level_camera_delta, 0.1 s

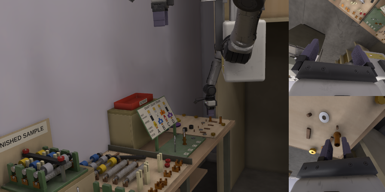R 417 700 2233, 0 100 0, -9 0 100, 28. L 59 26 1225, 0 100 0, 17 0 98, 94. Base. Camera 756, -2 23 97, 100 7 0

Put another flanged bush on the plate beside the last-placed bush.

R500511500500500500500 L500500500
